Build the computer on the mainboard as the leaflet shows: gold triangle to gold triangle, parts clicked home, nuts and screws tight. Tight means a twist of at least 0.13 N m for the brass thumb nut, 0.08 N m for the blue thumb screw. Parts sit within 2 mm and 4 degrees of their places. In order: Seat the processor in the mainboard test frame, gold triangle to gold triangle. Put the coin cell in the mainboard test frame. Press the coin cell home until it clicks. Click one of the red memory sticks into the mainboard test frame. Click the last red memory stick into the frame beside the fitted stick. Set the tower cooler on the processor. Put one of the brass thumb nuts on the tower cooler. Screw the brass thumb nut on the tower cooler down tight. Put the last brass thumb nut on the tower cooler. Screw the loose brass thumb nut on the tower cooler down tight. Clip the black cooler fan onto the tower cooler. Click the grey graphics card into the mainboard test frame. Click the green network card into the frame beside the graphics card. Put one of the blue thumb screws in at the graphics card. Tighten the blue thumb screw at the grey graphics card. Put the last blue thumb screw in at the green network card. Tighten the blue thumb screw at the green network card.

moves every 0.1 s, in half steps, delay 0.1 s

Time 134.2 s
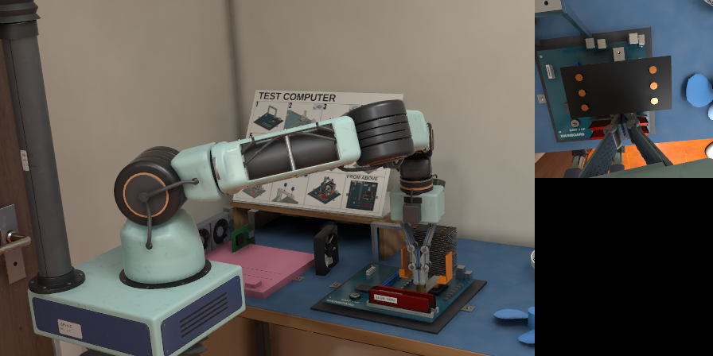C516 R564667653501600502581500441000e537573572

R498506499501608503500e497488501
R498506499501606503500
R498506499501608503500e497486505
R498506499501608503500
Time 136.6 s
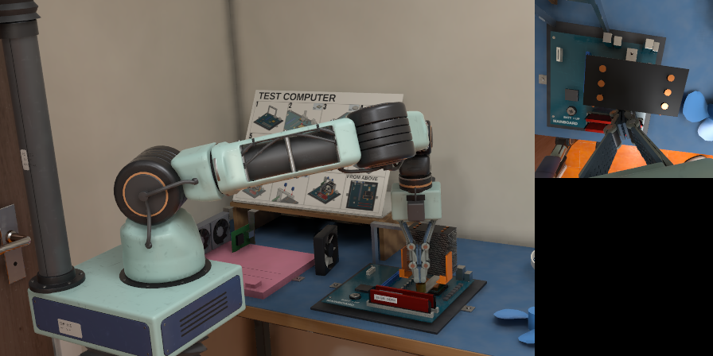C516 R563666653501600502600499501000e537575571

R500500500499394497500e502514496
R500500500497394496500
R500500500497396496500
R500498500499396497500e502514496
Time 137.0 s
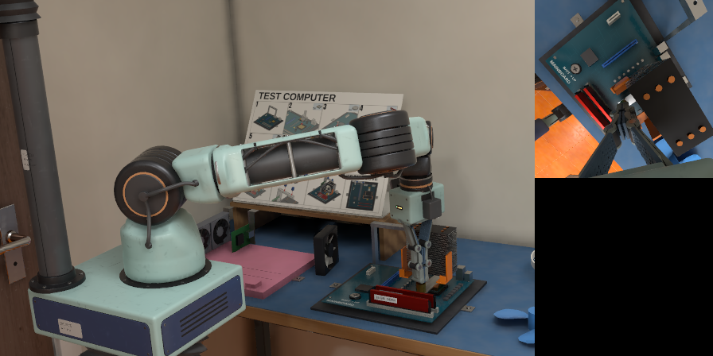C516 R563666653502600502569497572000e537577570

R500500500498394499500
R500502500498394499500
R499500502499394497500
R500500500499396497500e501510498
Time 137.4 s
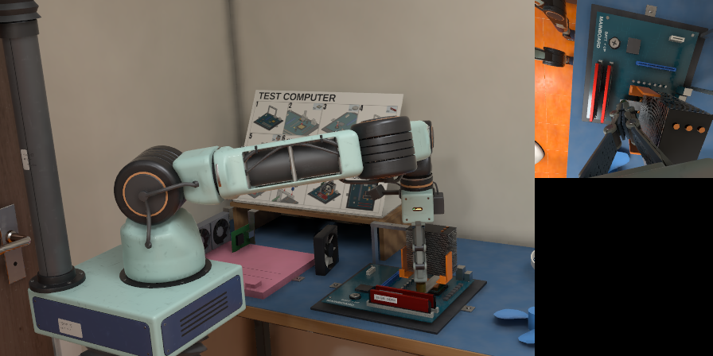C516 R563666653501600502496498600000e537579569

R500500500499396497500
R500500500497394496500e500510496
R500502500497398496500
R500508500498422499500
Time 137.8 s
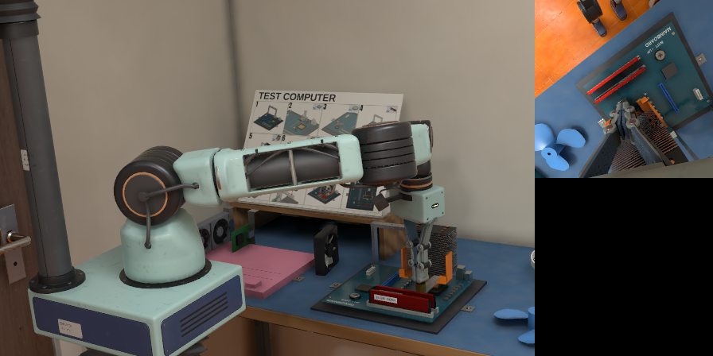C516 R563666653502600502427500568000e538581569

R500512500500452500500
R500508500500478500500
R500504500500492500500
hold
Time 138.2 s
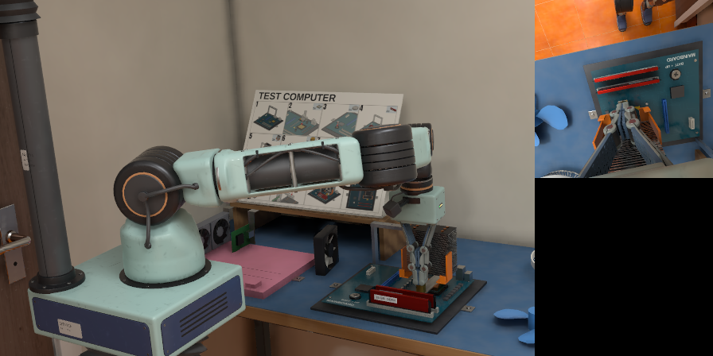C516 R563667653501600502413500549000e538582569

hold
R500506500500518500500
R500506500500538500500e501506503
R500506500502566501500
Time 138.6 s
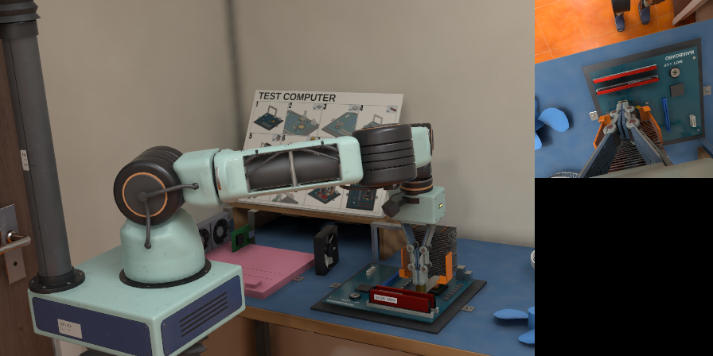C516 R563667653502600502420500560000e538582569

R500506500501592503500
R500506500501606503500e500500500
R500506500501608503500
R500506500503608504500
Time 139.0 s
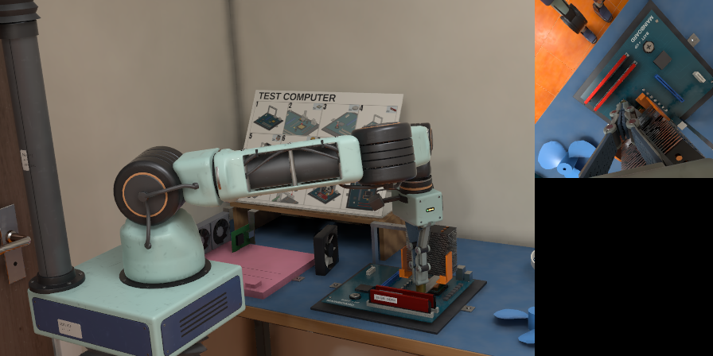C516 R563667653502600502481499598000e538581570

R500506500503608504500
R500506500501608503500e499498497
R500506500501608503500
R501506498501606503500
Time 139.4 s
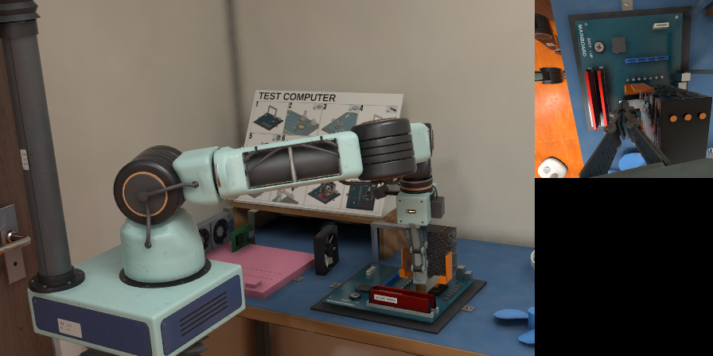C516 R563667653501600502557498582000e537579570

R501506498502606501500e499492502
R501506498501610503500
R501506498501608503500e499494502
R500506500501608503500
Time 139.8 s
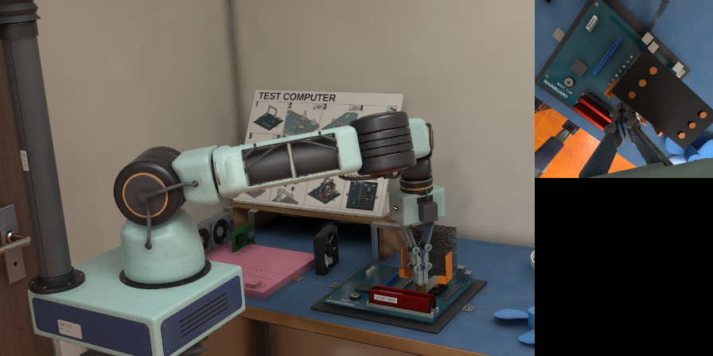C516 R564667653501600502599498517000e537577571

R498506499501608503500e499492502
R498506499501608503500
R498506499501606503500e499492502
R498506499501608503500
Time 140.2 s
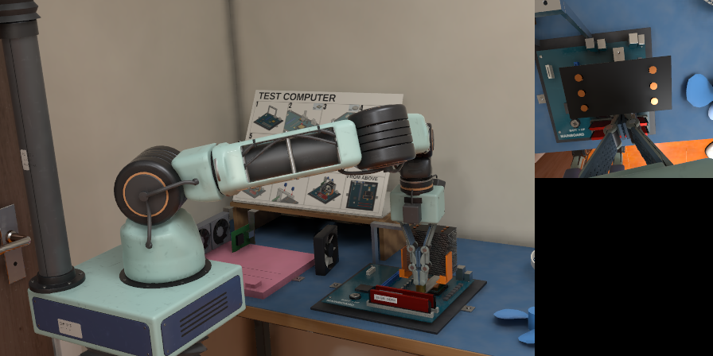C516 R564667653501600502581500442000e537575571

R498506499501610503500e498490504
R498506499501608503500
R498506499501608503500e498490504
R498506499501608503500
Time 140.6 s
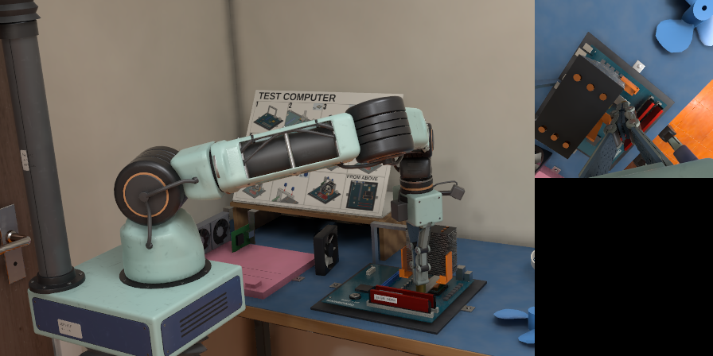C516 R564667653501600502515502401000e537572572

R498506499501608503500
R498506499501608503500e497488505
R498506499501604503500
R498502499501580503500
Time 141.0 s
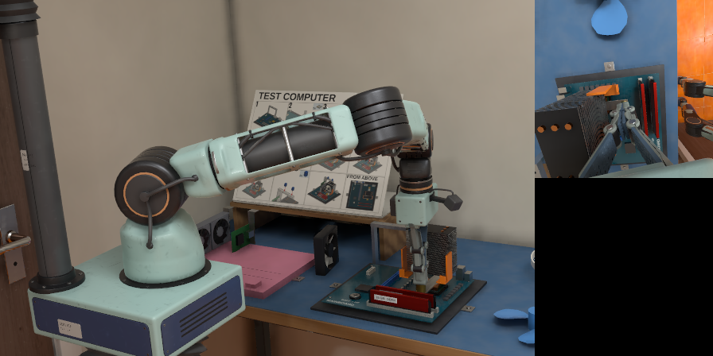C516 R564667653502600502440503420000e536568574

R498500499501548503500
R500496500500510500500
R500492500499474497500
R500492500499438497500e503512490
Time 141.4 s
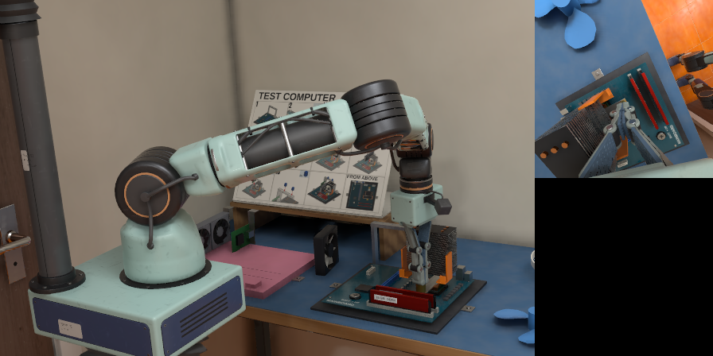C516 R563667653502600502432503427000e535567574

R500496500498408499500e505524489
R503500499498396499500
R500502500499396497500
R500500500499394497500
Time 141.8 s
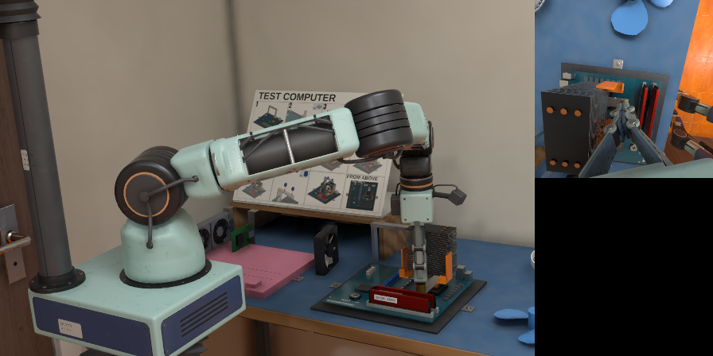C516 R564666653501600502499502400000e536571572

R500500500499396497500e504520493
R500500500499396497500
R500500500499394497500
R500500500497394496500
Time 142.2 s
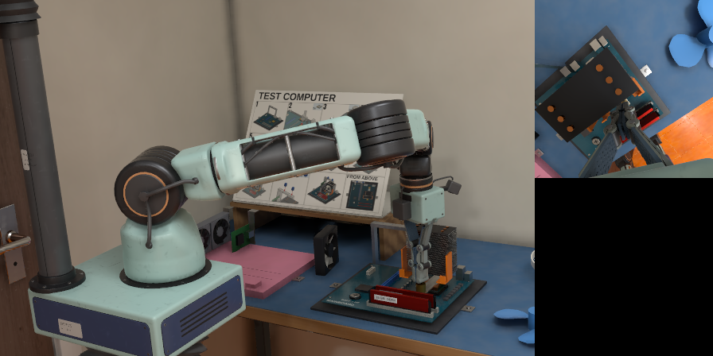C516 R563666653501600502570501429000e537574571

R500500500497394496500e502514496
R500500500499394497500
R501502498499396497500
R500500500498394499500e502516496
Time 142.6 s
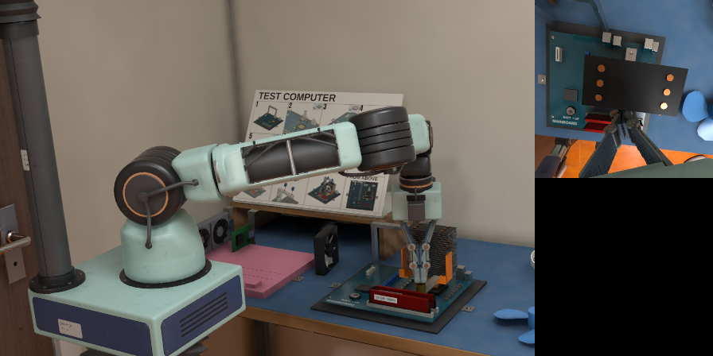C516 R564666653502600502600498501000e537576570

R499500502498394499500
R500500500499394497500
R500500500499396497500e501508498
R500500500497394496500
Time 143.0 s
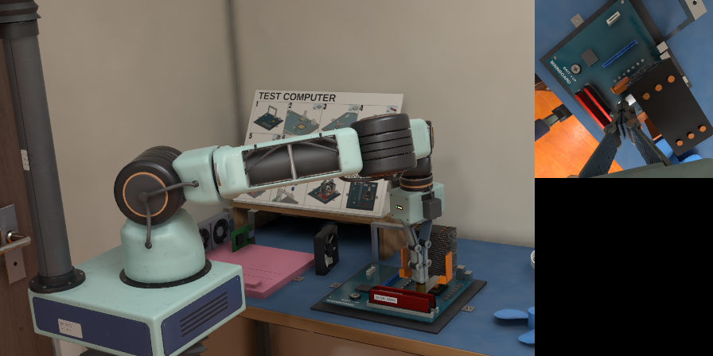C516 R563666653501600502569498572000e537579570

R500502500497396496500e501510498
R500500500499396497500
R500500500499394497500
R500500500499394497500e501510498
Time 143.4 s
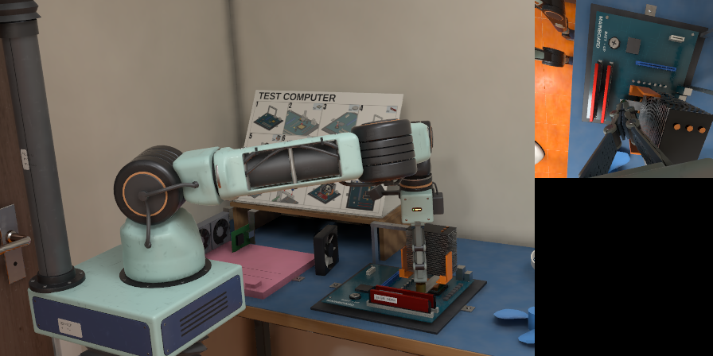C516 R563666653502600502496498600000e537580569

R500500500496394498500
R500500500498396499500
R500500500499400497500e501510498
R500508500499424497500
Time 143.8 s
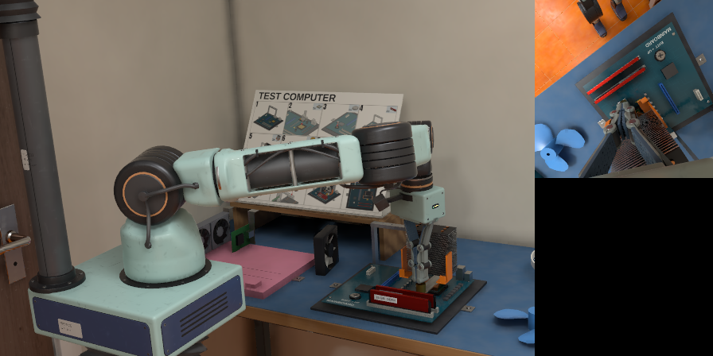C516 R563666653501600502427499568000e538582569

R500512500498452499500
R500510500500476500500
R500504500500492500500
hold
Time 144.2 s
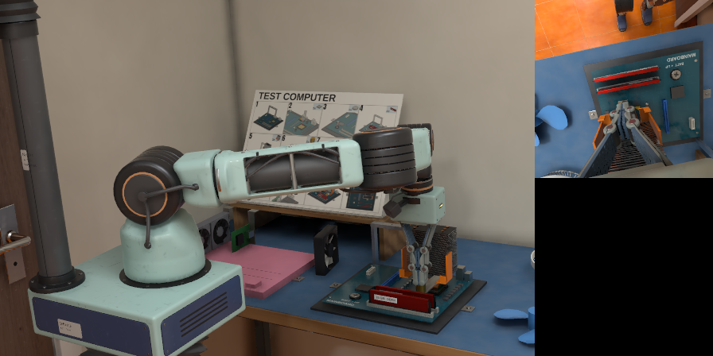C516 R563668653501600502413500549000e538583569

hold
R500506500500518500500
R500506500500538500500
R500506500502568501500e501502503
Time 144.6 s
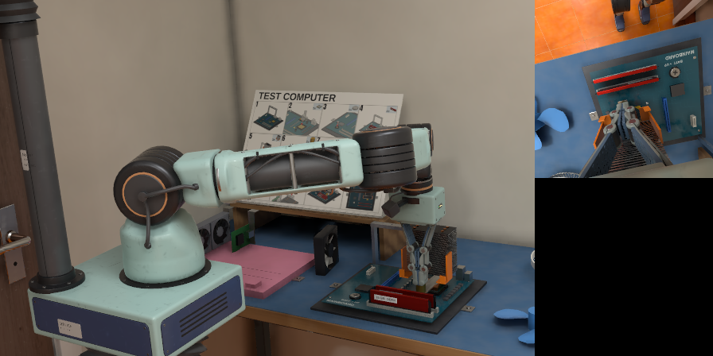C516 R563668653502600502420500560000e538582569

R500506500501594503500
R500506500503606504500e501500503
R499506502503610504500
R497506501503610504500e500498500
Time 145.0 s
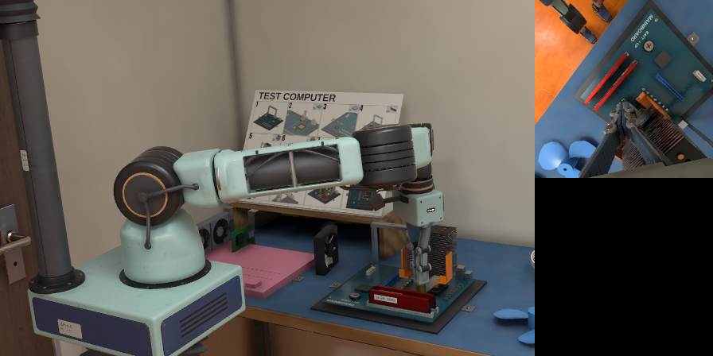C516 R564668653501600502483498598000e538581569

R497508501501608503500
R497506501501608503500e500500500
R497506501501608503500
R499506502503608504500
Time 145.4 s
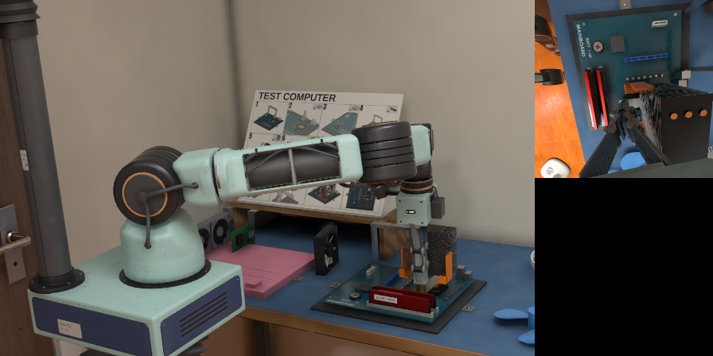C516 R564668653501600502559498581000e538580570

R499506502501608503500e499494502
R499506502501608503500
R497506501502604501500
R497504501502578501500e499498497
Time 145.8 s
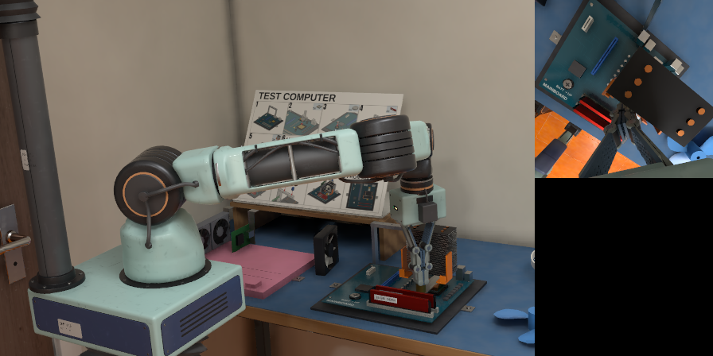C516 R564668653502600502599498513000e537578571

R497500501501550503500
R500494500502524501500
R502490501500506500525
R501490498500500500500
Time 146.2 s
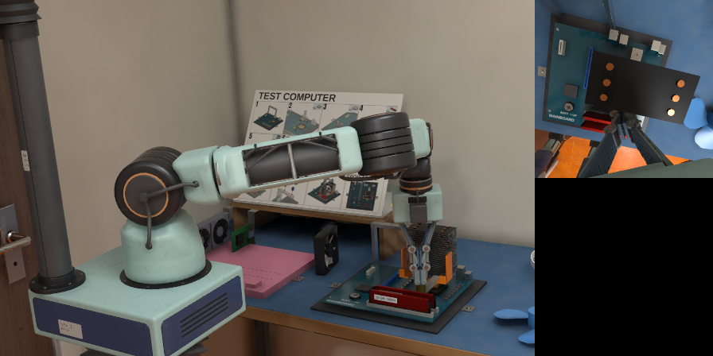C516 R563667653501600502599499490000e537577570

R500496500
hold
hold
hold
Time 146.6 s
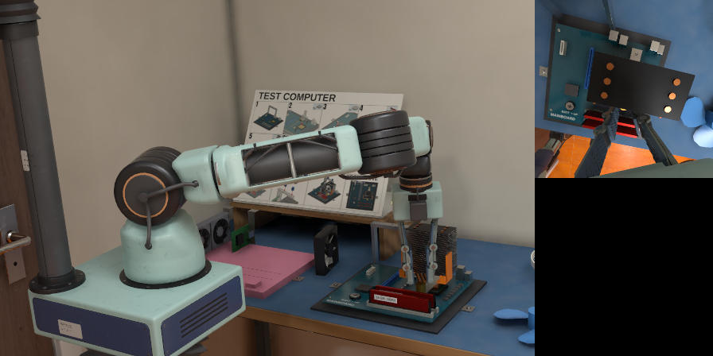C516 R563666653501600502599499490025e537577570

hold
R502504501496500503500
R501506503494500504500
R501510503496500503500
R500512500
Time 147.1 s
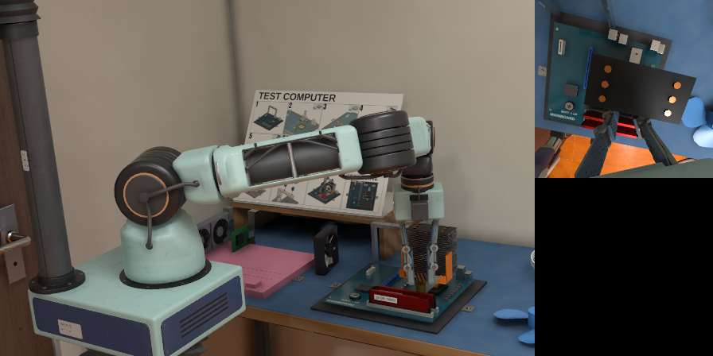C516 R564667654500600499599500490025e537578573

hold
R500504500
hold
hold
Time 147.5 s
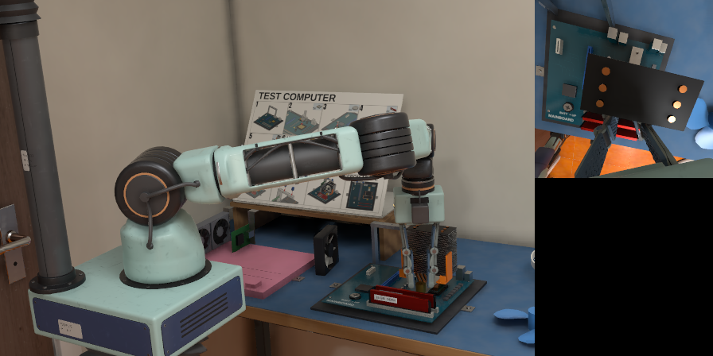C516 R564668653499600499600500490025e538578573

hold
R499500502500500500484
hold
R500500500
hold
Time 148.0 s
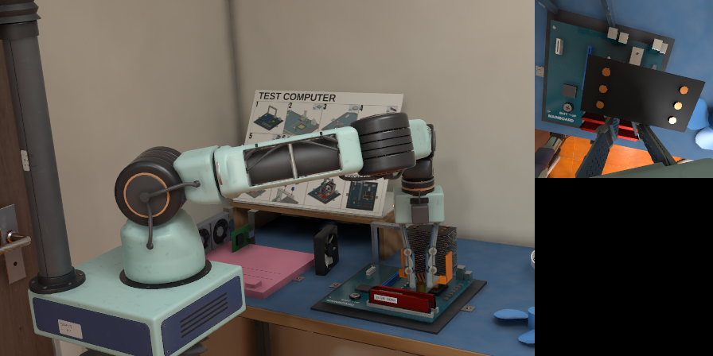C516 R564668654499600499600500490019e538578573

hold
hold
R500500500500508500500
R500500500500524500500
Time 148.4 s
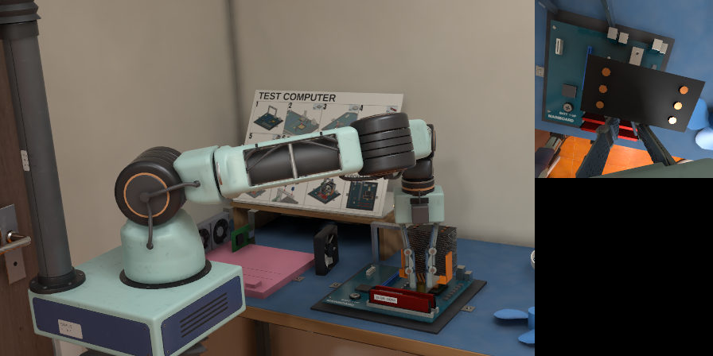C516 R564668654499600499599501488018e538578573

R500500500500544500500
R500500500500560500500e500496500
R500500500498562499500
R500500500498552499500
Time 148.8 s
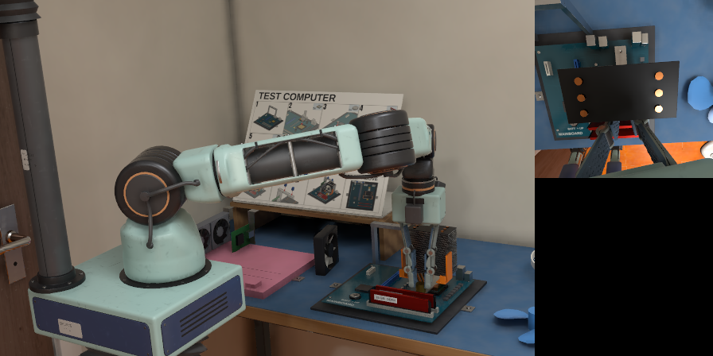C516 R564668654499600499588500452018e537577573

R500500500500534500500
R500500500500516500500
hold
hold
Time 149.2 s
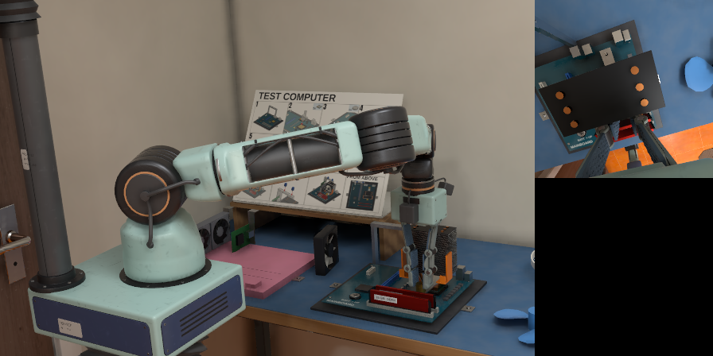C516 R564668654499600499580500440018e537576574

R498500499500518500500
R498500499500530500510
R500500500500524500506e500502500
hold
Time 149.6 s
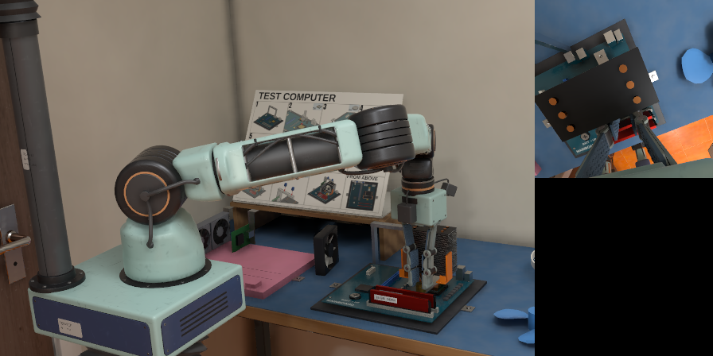C516 R564668654499600499570500429025e537576574

hold
hold
R500494500
R500488500
R500484500
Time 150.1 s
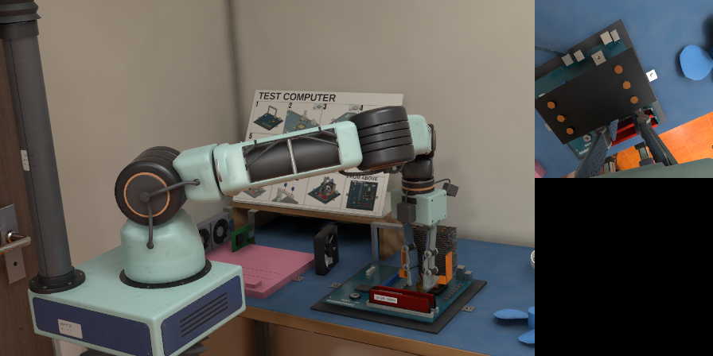C516 R564668654499600499570500428024e537576574

R500484500
R500490500
hold
hold
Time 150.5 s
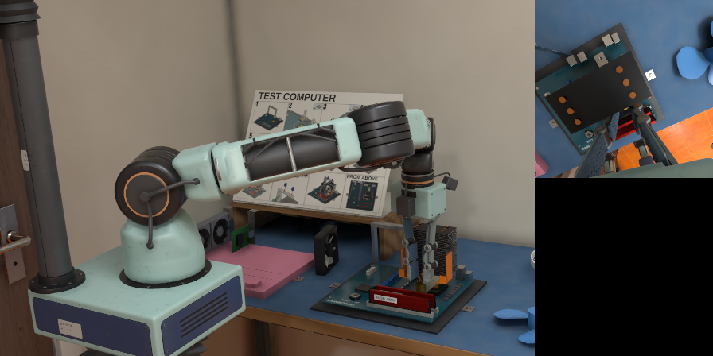C516 R564665654499600499570500428024e537574573

R500488500
R500474500
R498464499
R496458500500502500500
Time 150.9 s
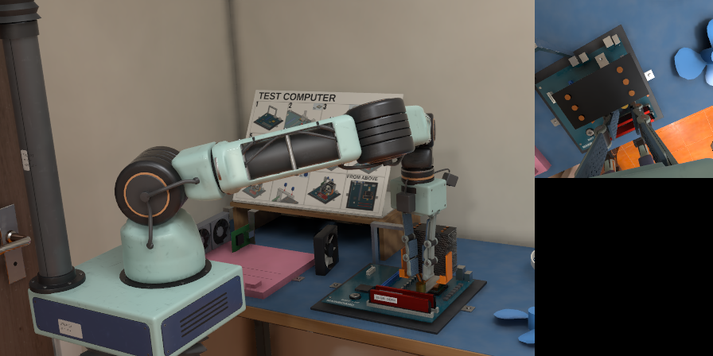C516 R564661654499600499570500428024e536571573

R484438501500506500500e493470492
R468418502500512500509e489458490
R449414504500520500500
R433420509499526502500
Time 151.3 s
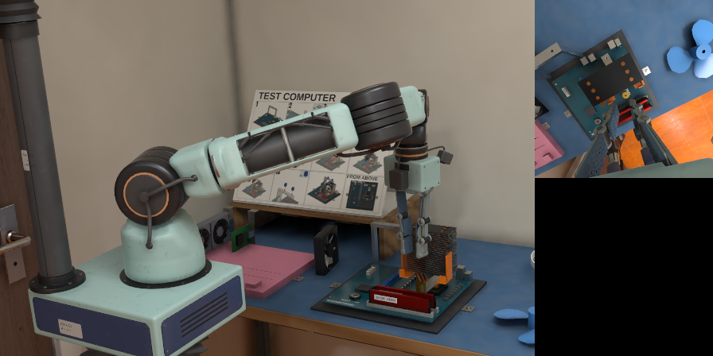C516 R559646654500600500564500424028e534562570

R420428514499528502500
R412436519499528502500e480448504
R409442522499528502500e481454511
R407446526499526502500e480454519
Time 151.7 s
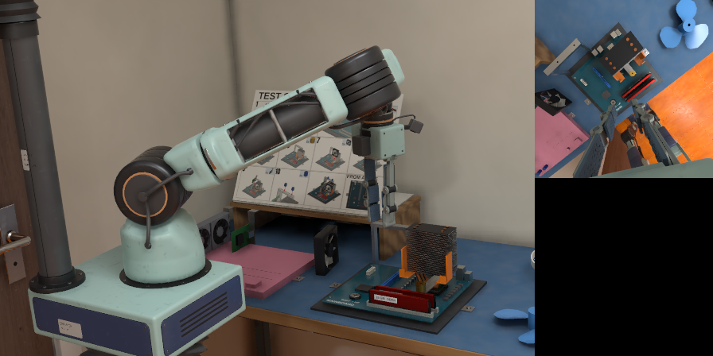C516 R541631657500600500547500412033e529550571

R407450530500524500500e477456524
R406452532500522500500e476458531
R407454535501522503500
R407456539501522503500
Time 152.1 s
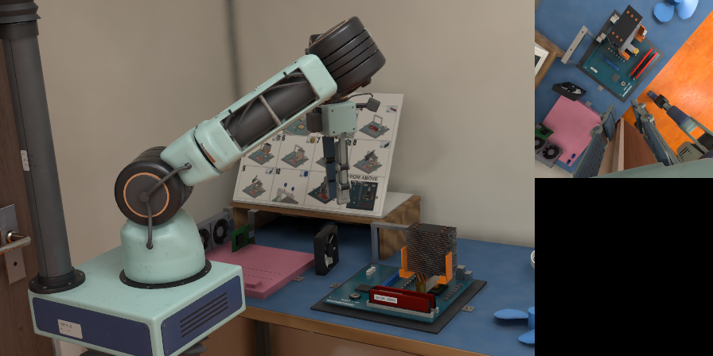C516 R520620664501600500530500405033e524540578

R407460544499522502500
R406464545499522502500e473468556
R407466548501522503500e472472557
R409468549502520501500e466472559
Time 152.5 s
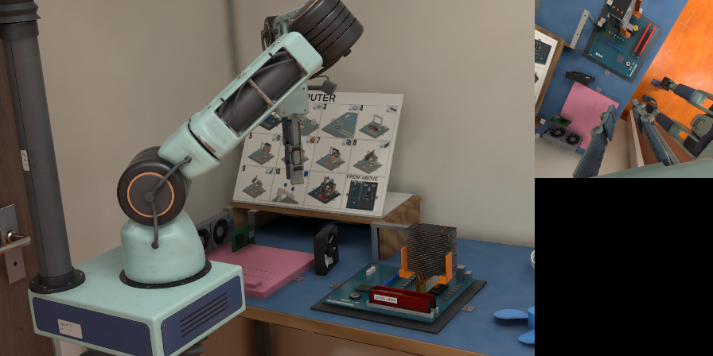C516 R499611673500600500513500401033e517531590

R409472553500522500500e461476566
R410478556500522500500e459480569
R410484561502522501500e458484573
R411488563502522501500e457490575
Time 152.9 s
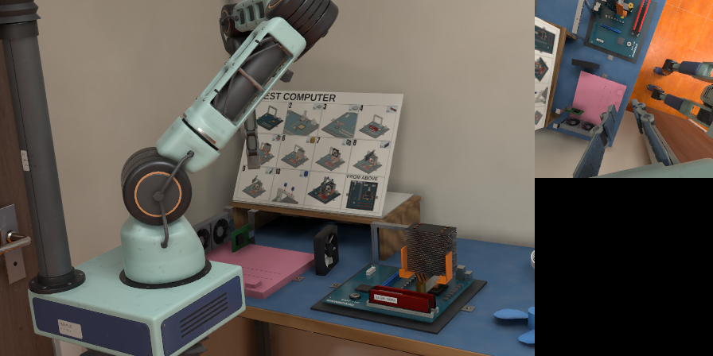C516 R479605685500600500497500400033e507526605

R414496567501524503500e455500578
R417504569502524501500e451508581
R421514570502522501500e453516582
R422524573502520501500e452524584
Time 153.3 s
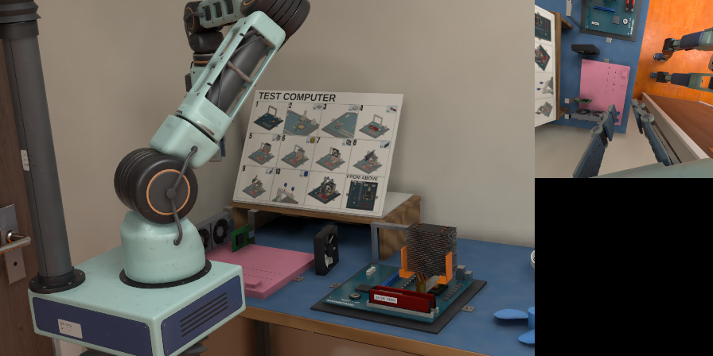C516 R460605700500600500479500402033e496528624

R431538573502514501500e453534582
R435550573502510501500e454544580
R443560570502506501500e457550575
R450570569e459556569
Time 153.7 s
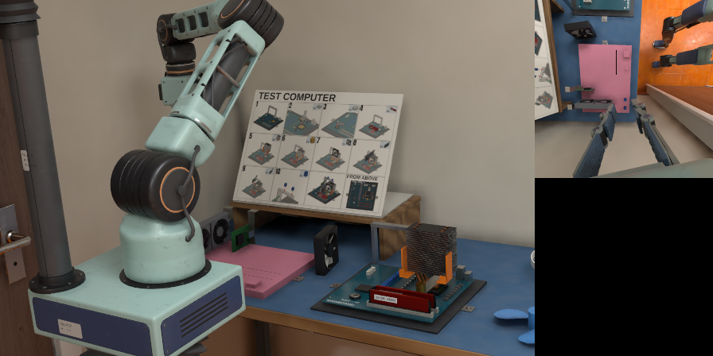C516 R445614716500600499468499405033e485537642

R459580565503500499500e463560562
R465588558
R473594551
R479600548
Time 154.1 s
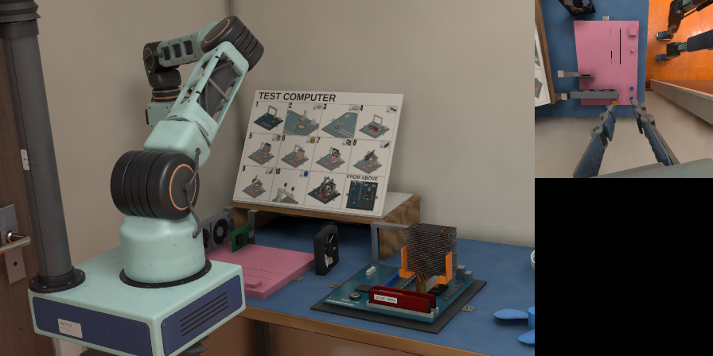C516 R435632729500600499468499405033e476551655

R485602544
R489602537502500501500
R492594530
R497582525
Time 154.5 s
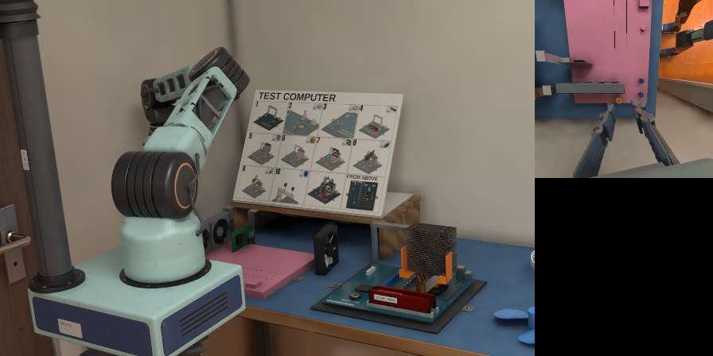C516 R431653738500600499468499405033e469566662

R498564517
R501546512
R502524505
hold
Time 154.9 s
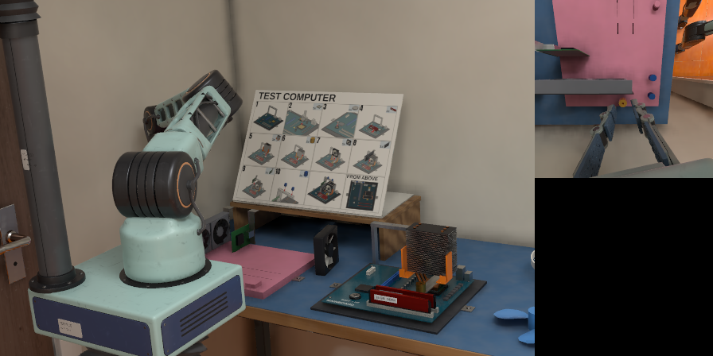C516 R431666741500600499468499405033e467573665

R500500500
hold
hold
hold
R499516502
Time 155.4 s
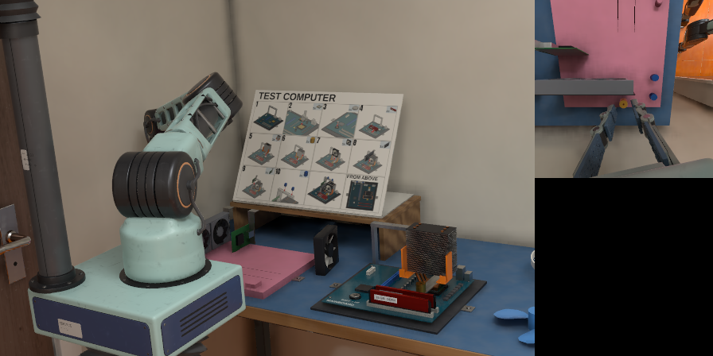C516 R431666741500600500468500405033e467573665

R498530504
R498534504501500498500
R500524500
R498514499502500501500
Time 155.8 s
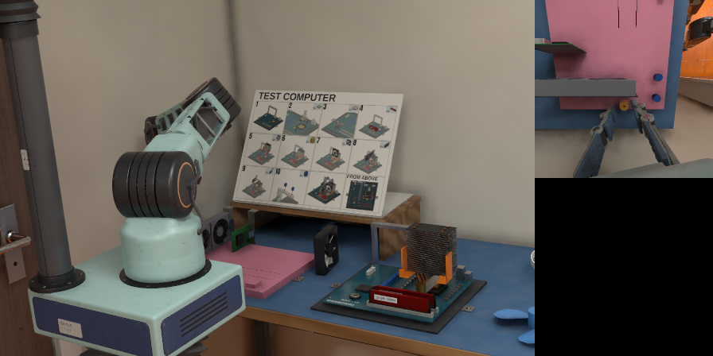C516 R431672742501600500468500405033e466577665

hold
hold
R500498500
R500498500500500500480
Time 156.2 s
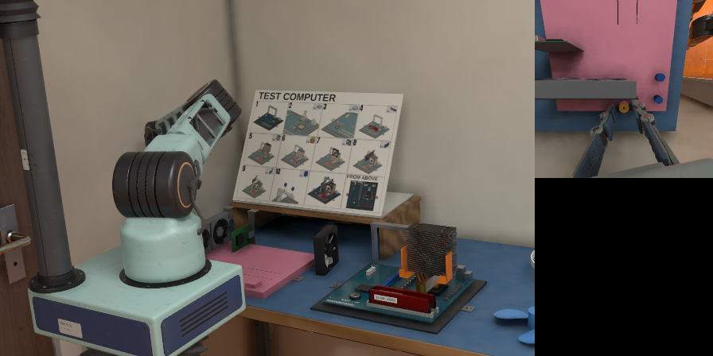C516 R431673742500600501468501405033e466577665

hold
R500500500
hold
hold
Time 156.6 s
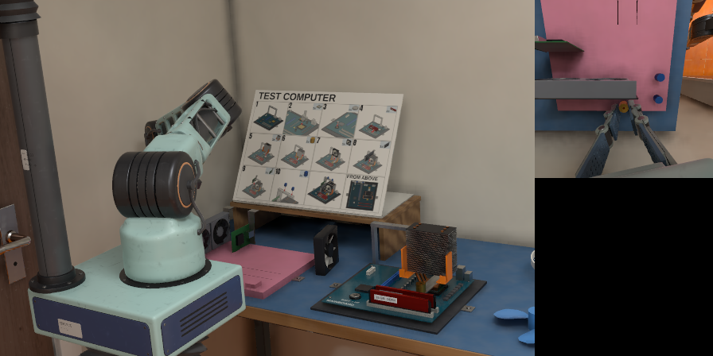C516 R431673742500600501468501405019e466577665

hold
R500500500500500500494
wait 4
R500482500
R503460499500498500500
R512432499500494500500
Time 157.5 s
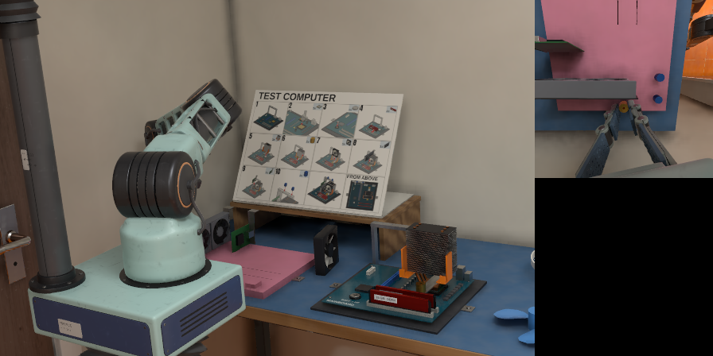C516 R431670742500600501468501405019e467574665

R521416497500490500500
R537408493498482499500
R553412488498474499500e540460477
R571422486500468500500
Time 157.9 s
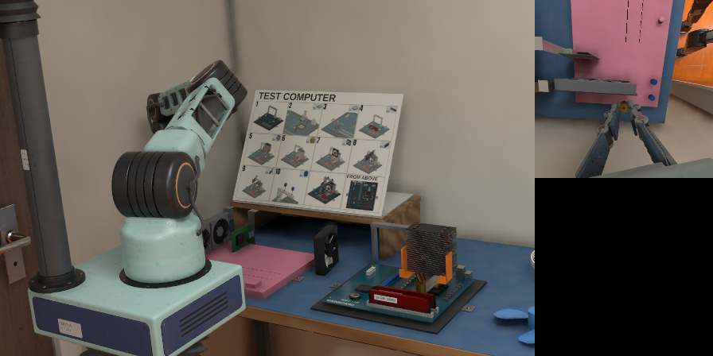C516 R437652741500600501479501402019e473564661

R582436482499464502500
R591448478497464501500
R595462475498466499500
R600470473500468500500
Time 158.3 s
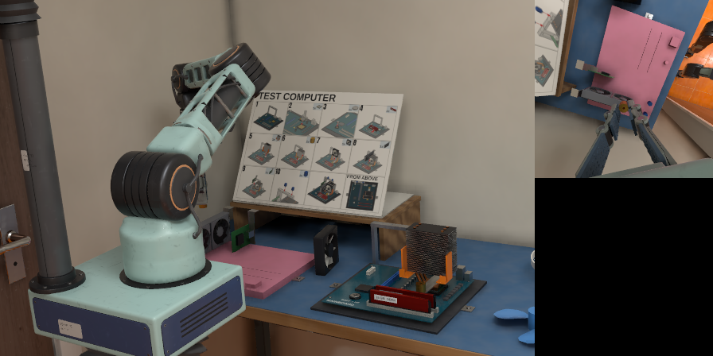C516 R455639736500600501505501400019e487557653

R601476471500470500500
R603482468498470499500
R601488467498470499500
R602494465500472500500
